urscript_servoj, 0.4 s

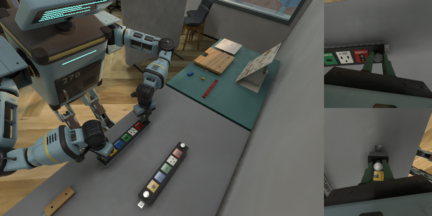R joints 78 40 -64 110 -113 100 137, 449 -185 69, 0 1 -100, -97 -26 0, 24. L joints 109 30 -103 107 -98 77 -120, 448 109 69, 1 0 -100, 31 95 0, 24. Torso joints 442. Base. Camera 811 -338 805, -34 58 -74, 80 59 10
servoj([1.3582, 0.6931, -1.1158, 1.9280, -1.9799, 1.7490, 2.3979]) # right
rq_move(199) # right
servoj([1.8976, 0.5281, -1.7934, 1.8626, -1.7096, 1.3394, -2.0974]) # left
rq_move(199) # left
set_torso([0.442])
set_base([0.000, 0.000, 0.0000])

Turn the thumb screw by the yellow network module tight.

servoj([1.3567, 0.6904, -1.1165, 1.9275, -1.9827, 1.7486, 2.4065]) # right
rq_move(151) # right
servoj([1.8982, 0.5285, -1.7936, 1.8638, -1.7097, 1.3393, -2.1039]) # left
rq_move(151) # left
